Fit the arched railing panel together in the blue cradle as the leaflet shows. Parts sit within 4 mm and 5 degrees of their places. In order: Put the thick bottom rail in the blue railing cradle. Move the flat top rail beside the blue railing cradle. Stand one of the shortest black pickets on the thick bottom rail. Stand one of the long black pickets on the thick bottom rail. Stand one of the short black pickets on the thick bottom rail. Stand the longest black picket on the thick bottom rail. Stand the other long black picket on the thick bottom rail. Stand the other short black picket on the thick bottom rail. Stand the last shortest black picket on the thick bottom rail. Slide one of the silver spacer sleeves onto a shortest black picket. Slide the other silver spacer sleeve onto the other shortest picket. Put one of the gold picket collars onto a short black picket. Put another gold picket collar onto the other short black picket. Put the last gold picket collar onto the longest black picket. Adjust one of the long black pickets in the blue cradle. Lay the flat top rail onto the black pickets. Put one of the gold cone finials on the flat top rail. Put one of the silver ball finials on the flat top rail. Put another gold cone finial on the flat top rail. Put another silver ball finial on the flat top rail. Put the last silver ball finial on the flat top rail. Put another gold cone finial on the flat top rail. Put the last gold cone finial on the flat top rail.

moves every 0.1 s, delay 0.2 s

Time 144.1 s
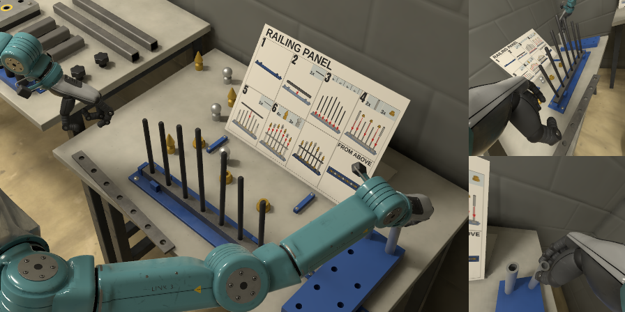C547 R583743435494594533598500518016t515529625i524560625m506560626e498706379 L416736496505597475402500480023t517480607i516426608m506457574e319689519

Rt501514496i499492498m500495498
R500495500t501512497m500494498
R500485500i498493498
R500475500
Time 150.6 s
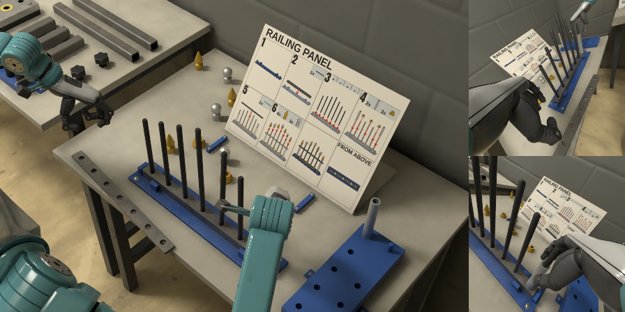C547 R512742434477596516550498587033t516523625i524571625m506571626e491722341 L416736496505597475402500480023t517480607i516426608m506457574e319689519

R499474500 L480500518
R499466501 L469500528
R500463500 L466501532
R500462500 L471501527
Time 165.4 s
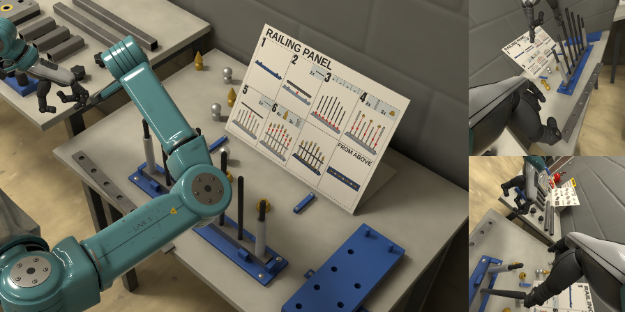C547 R452710494528595511467499594069t515489623i515602625m506544576e484696412 L400736511505597475402500480023t517480607i516426608m506457574e302690512

hold
hold
hold
hold
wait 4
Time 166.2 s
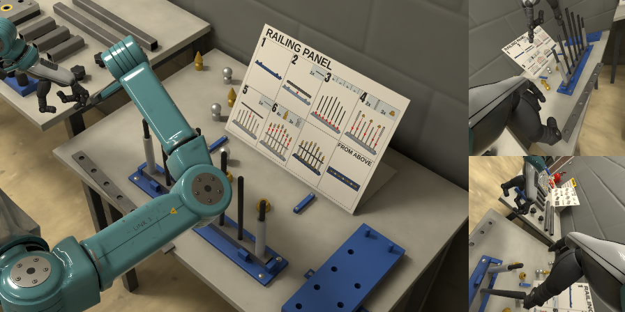C547 R452710494528595511467499594072t515488623i515606624m506543574e484696412 L400736511505597475402500480023t517480607i516426608m506457574e302690512

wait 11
R511503502501497498500t500508502i500497501
R523506504502493495500t500514502i499492502
R538509506503489492500t500516501i499489501
R547511506504486491500t500512500i500487501
R553512502505484491500t500510500i500489500e517508474
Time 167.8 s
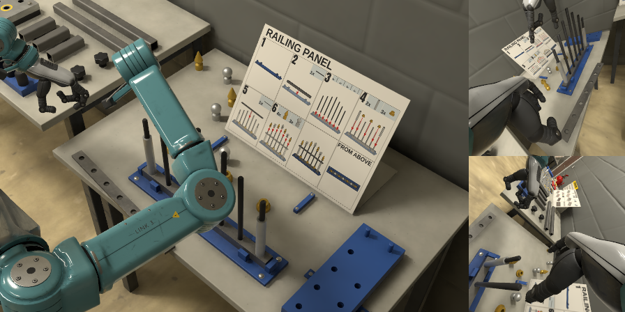C547 R461712495533593516458499591055t515501625i515597626m506543574e486697409 L400736511505597475402500480023t517480606i516426608m506457574e302690512

R554512496506483491500t500512500i500489500
R554512490506483492500t500513500i500490500
R552513485506482493500t500510500i500489500
R552513480505482494500t500502500i500490500
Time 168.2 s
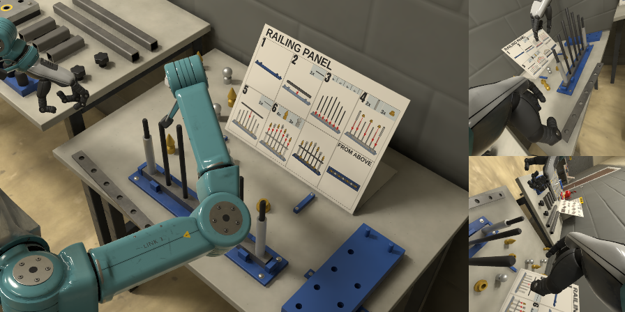C547 R483717494538587532438499578033t515515625i515583626m506543574e493702397 L400736511505597475402500480023t517480606i516426608m506457574e302690512

R551515477505482494500t500501500i500495500
R546520477506481494500t500499500
R541528476506481495500t501505499i501494499m500500499
R533537477506482496500t500502500i500498500m500500501
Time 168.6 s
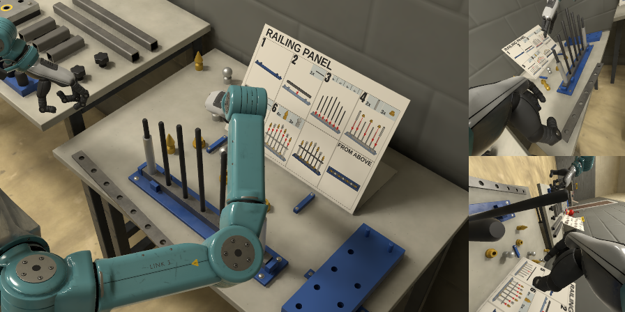C547 R502722487535582546422499562025t515519625i515574626m506543574e496705388 L400736511505597475402500480023t517480607i516426608m506457574e302690512

R525544478507483496500t500504499i500495499m499500500
R516550479507485496500t499500500i500501500m500500501
R508554481506487496500t500499500
R504556484505489497500e492522490
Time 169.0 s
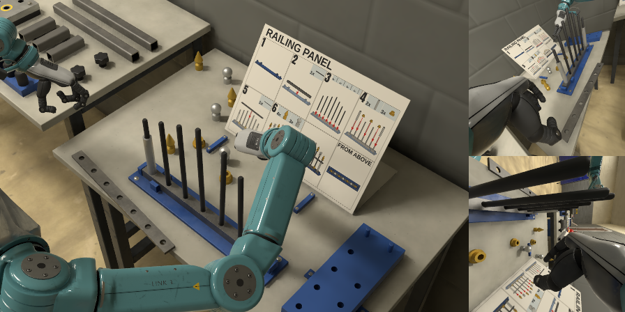C547 R514738478526575561408499540019t515522624i515570625m506543574e496714380 L400736511505597475402500480023t517480607i516426608m506457574e302690512

R503554486504491498500t500499500e492519495
R502545490503494499500e492515500
R500533495502496499500
R499517498
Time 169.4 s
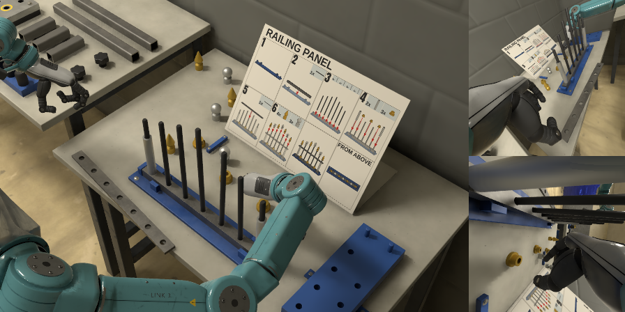C547 R516762471518569570403499525022t515521624i516572625m506543575e492725376 L400736511505597475402500480023t517480607i516426608m506457574e302690512

R500506499
hold
hold
hold
hold
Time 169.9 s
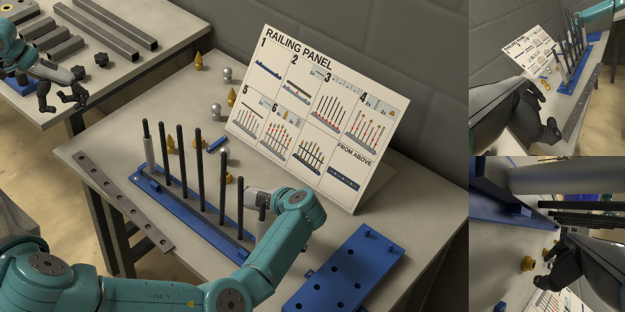C547 R516767471517568571403500524022t515521624i516572625m506543575e491727377 L400736511505597475402500480023t517480607i516426608m506457574e302690512

hold
R500499501
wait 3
R499507501
R498514502
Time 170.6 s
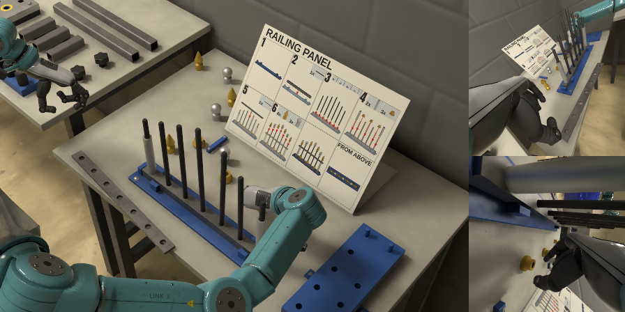C547 R516766471517568571403500524022t515521624i516572625m506543575e491726377 L400736511505597475402500480023t517480607i516426608m506457574e302690512

R499518502
R500516500
R500510499
hold
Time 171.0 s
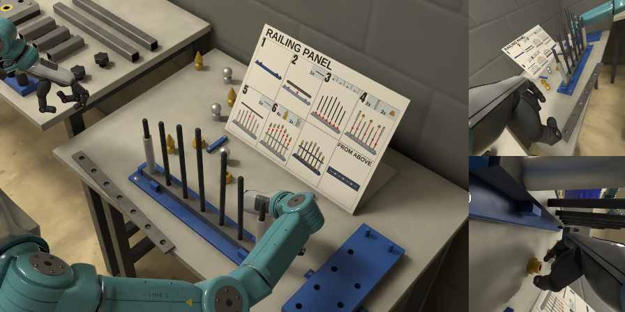C547 R515773472517568571403500523022t515521624i516572625m506543575e489728379 L400736511505597475402500480023t517480607i516426608m506457574e302690512

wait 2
Rt500505500i499496500
R500500501
Ri500495500
Rt500504500i500495500
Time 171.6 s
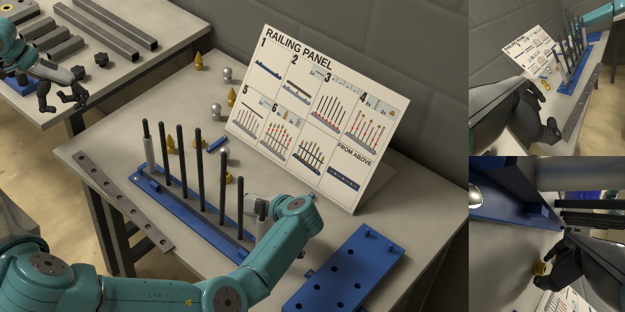C547 R515774471517568571403500524018t515523624i515570625m506543575e489729379 L400736511505597475402500480023t517480607i516426608m506457574e302690512

Ri500495500
Rt500504500i500495500
Rt500504500i501495500
Rt500499500i500499500
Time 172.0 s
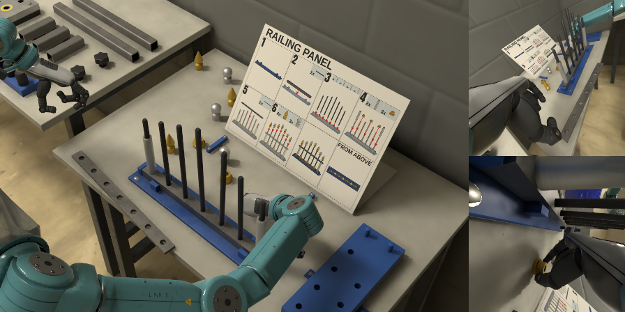C547 R515774472517568571403500524011t515528624i515564625m507543575e489729379 L400736511505597475402500480023t517480606i516426608m506457574e302690512

Rt501504499i501495499m500500499
Rt501509498i501491497m500500497
Rt501512497i502489496
Rm500500497
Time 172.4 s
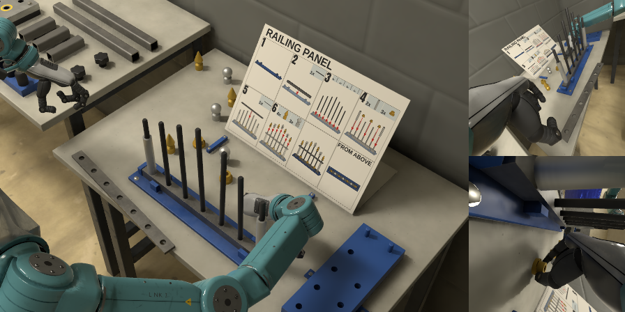C547 R515774472517568571403500524010t515528624i515563626m507543574e489729379 L400736511505597475402500480023t517480607i516426608m506457574e302690512

Rt501512497i502489497m500500497
Rt501512497m500500497
Rm500500497
Rt500508498i500493498m500500497
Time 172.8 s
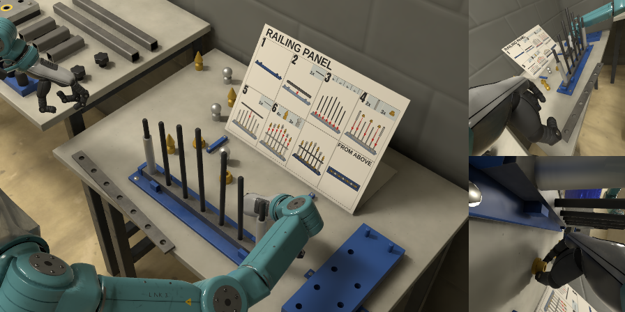C547 R515774472517568571403500524008t515529624i516561625m507544570e489729379 L400736511505597475402500480023t517480607i516426608m506457574e302690512

Rt500503499i500498499m500500497
Rt500500501i500500501m500500497
Rt500501500i500499500m500501498
Rt499499502i499501502m499500509
Rt500501501i500500501
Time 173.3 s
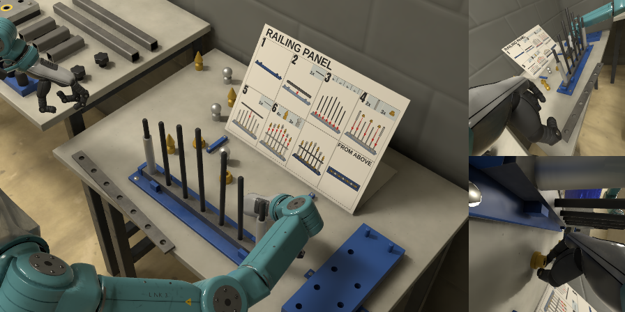C547 R515774472517568571403500524000t516536623i517556624m507544565e489729379 L400736511505597475402500480023t517480607i516426608m506457574e302690512

Rt500502501i500498501
Rt500505500i501495500
Rt500505500
Rt500501499i500498499
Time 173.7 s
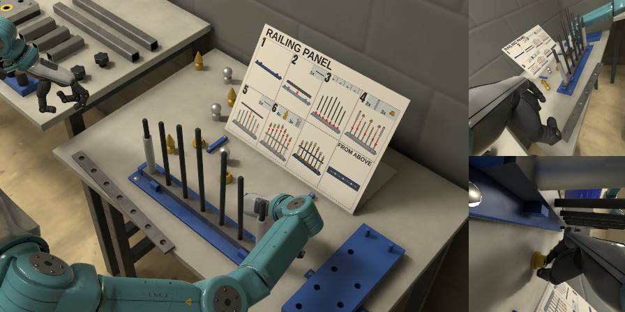C547 R515774472517568571403500524000t515537624i516555626m506544574e489729379 L400736511505597475402500480023t517480607i516426608m506457574e302690512

R500491500t500499500i500501500
R500478500t500498500
R501473500500499500500t500494500i499508500
R501478499500497500500t500488500i498512500
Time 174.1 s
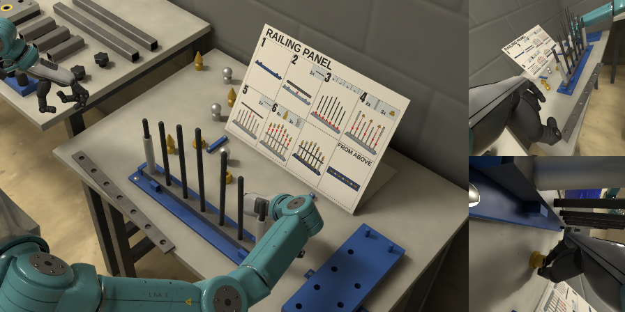C547 R515771472517568571403500524000t515538624i517553626m506544575e490728378 L400736511505597475402500480023t517480607i516426608m506457574e302690512

R503487497500494500500t500484500i499516500
R505494496500491500500i499513500
R502499493500489500500t500494500
R497501490500489500500
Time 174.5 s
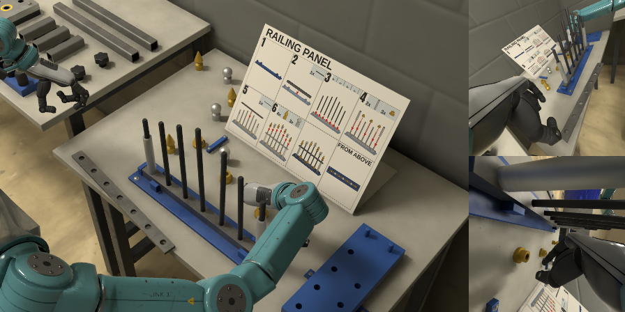C547 R516763471514568572402500519012t515528624i515564626m506544575e492725379 L400736511505597475402500480023t517480606i516426608m506457574e302690512

R495505491500491500500
R495510493500495500500
R497510496
R499505498500499500500
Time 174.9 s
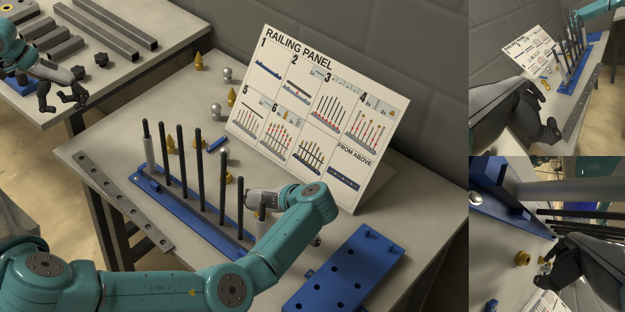C547 R515764468504568573400500505022t515521624i515572626m506544575e492723382 L400736511505597475402500480023t517480606i516426608m506457574e302690512

hold
hold
hold
R500507498
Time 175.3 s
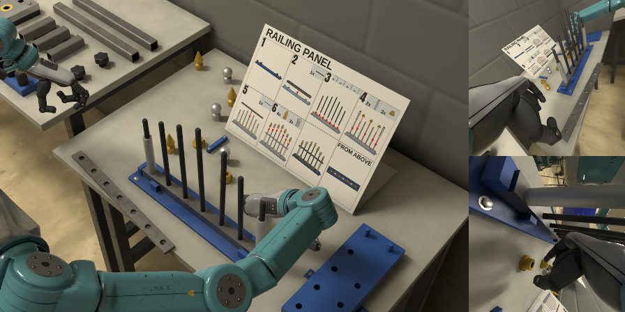C547 R514766467502568573400500502022t515521624i515572626m506544575e491724382 L400736511505597475402500480023t517480607i516426608m506457574e302690512

R500515497499500500500
R501518498
R500516500
R500510500
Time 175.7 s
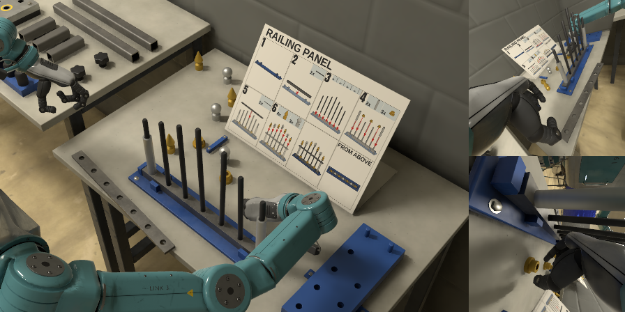C547 R514771466502568573400500502022t515521624i515572626m506544575e490725384 L400736511505597475402500480023t517480606i516426608m506457574e302690512

hold
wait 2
Rt500506500i500495500
hold
Rt500505500i500494500
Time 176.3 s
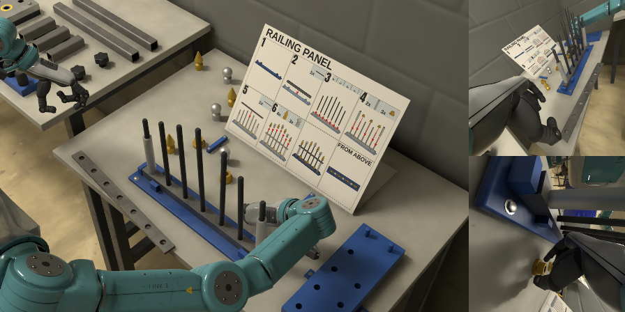C547 R514774466502569573400500502021t515522624i515572626m506544575e490725385 L400736511505597475402500480023t517480606i516426608m506457574e302690512

Rt500504500i500494500
Rt500504500i500494500
Rt500504500i500494500
Rt500500499i500498500
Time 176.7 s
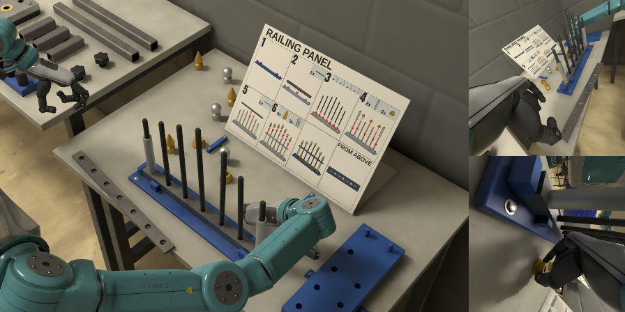C547 R514774466502569573400500502011t515528624i515565626m506544575e490725385 L400736511505597475402500480023t517480607i516426608m506457574e302690512

Rt500504499i501494498m500500499
Rt501509497i502490496m500500497
Rt501513497i502489496
Ri501490497m500500497
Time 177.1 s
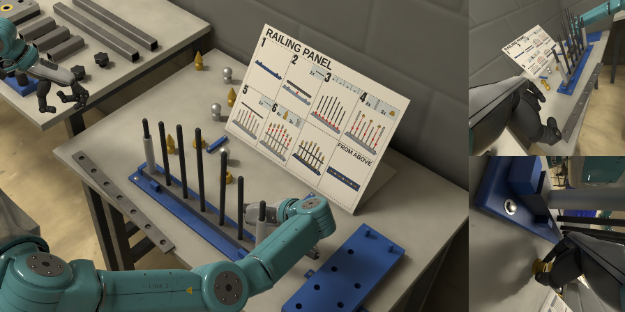C547 R514774466502569573400500502010t515528624i515562626m506544574e490725385 L400736511505597475402500480023t517480607i516426608m506457574e302690512

Rm500500497
Rm500500497
Rt501511497m500500497
hold
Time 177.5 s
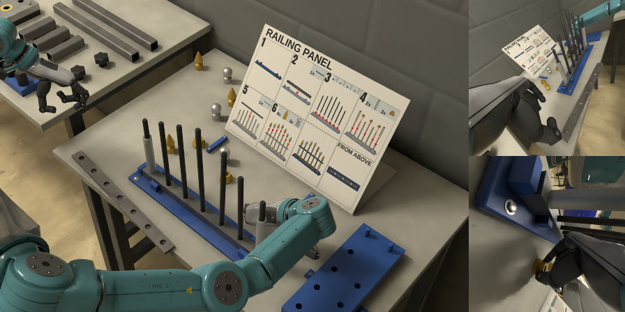C547 R514774466502569573400500502008t515530624i515562625m506544570e490725385 L400736511505597475402500480023t517480607i516426608m506457574e302690512

R500499500m500500497
R500492500
R501484500500501500500m500500497
R504477504500503500500
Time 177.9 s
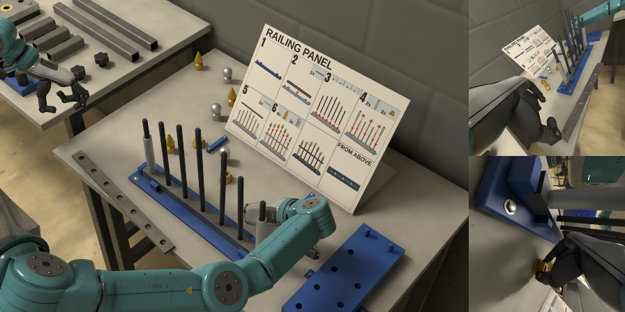C547 R514773466502569573400500502008t515530624i515562625m506544566e490725384 L400736511505597475402500480023t517480607i516426608m506457574e302690512

R508473508500506500500m500500497
R512468514500509500500e507487500
R514465516500512500500e507485499
R512462511501514500500
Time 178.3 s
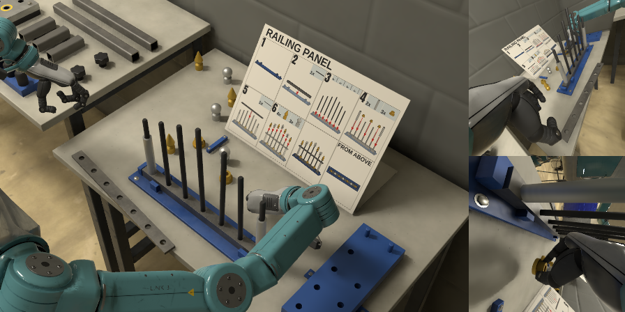C547 R517762469508569572401500511008t515530624i515562625m506544563e492722383 L400736511505597475402500480023t517480606i516426608m506457574e302690512

R507457504501516500500
R502452496500518500500
R496449490500519500500
R490449484501518500500
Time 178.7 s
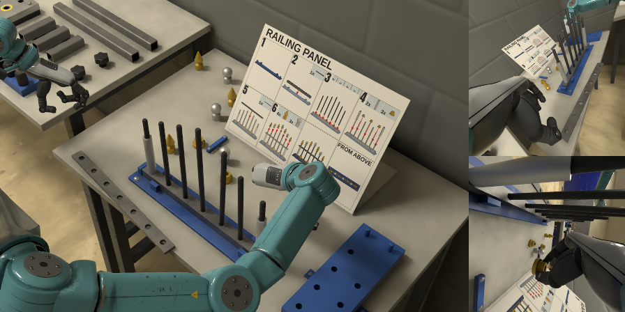C547 R522744471524569568406501533008t515530624i515562625m506544563e496718375 L400736511505597475402500480023t517480607i516426608m506457574e302690512

R486451480501517501500e508483461
R482454476501517501500
R478458472500516501500
R473464468500515500500
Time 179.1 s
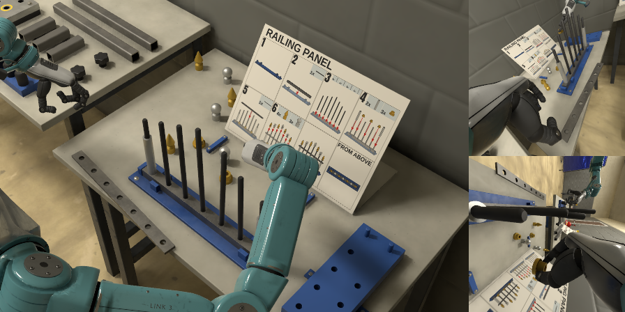C547 R517723463542568560418500557008t515530624i515562625m506544563e499711359 L400736511505597475402500480023t517480607i516426608m506457574e302690512

R470471466500513500500
R471481467501511501500
R475489472500509501500
R482499481500506501500
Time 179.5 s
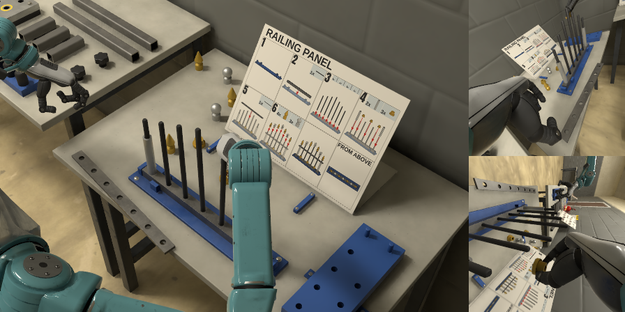C547 R506711449553568551430500572008t515530624i515562625m506544563e498704343 L400736511505597475402500480023t517480607i516426608m506457574e302690512

R490505490500503501500
R496506496
hold
hold
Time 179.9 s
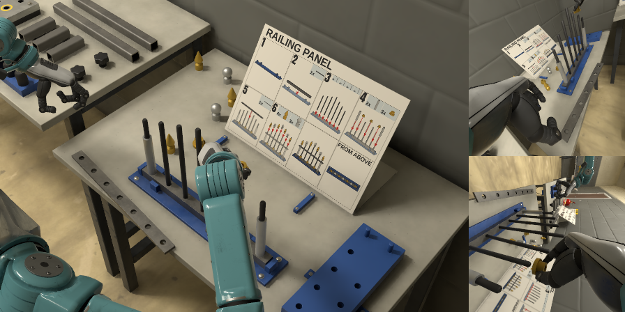C547 R501712443555568548435500576008t515530624i515562625m506544563e496702337 L400736511505597475402500480023t517480607i516426608m506457574e302690512

hold
R501501500499500500500
R502504500498500500500
R502508500
R501510500
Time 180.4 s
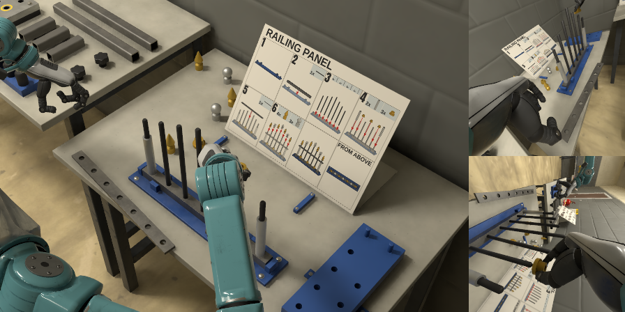C547 R501712443555569547435500576008t515530624i515562625m506544563e496702338 L400736511505597475402500480023t517480606i516426608m506457574e302690512

R500507500
hold
hold
hold
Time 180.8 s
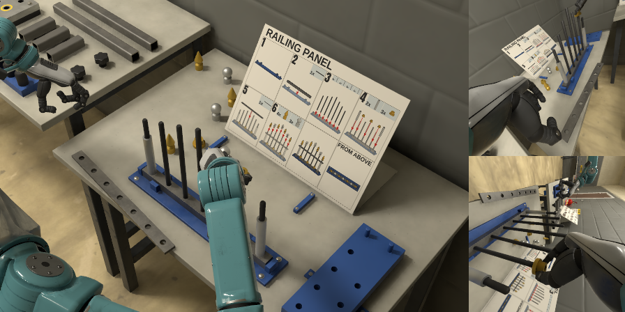C547 R501715443555569547435501576008t515530624i515562625m506544563e496703337 L400736511505597475402500480023t517480606i516426608m506457574e302690512

hold
R499506500
R499513500
R499522500
